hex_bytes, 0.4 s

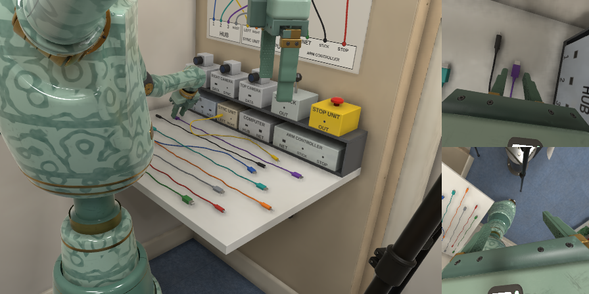R 85 160 574, 0 100 0, 10 0 -99, 110. L -155 585 1542, -33 87 37, 74 -1 68, 33. Base. Camera 611, 2 43 90, 100 -4 0

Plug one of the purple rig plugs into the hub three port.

8008008008008008000007E08068858108047F4B3D800800800
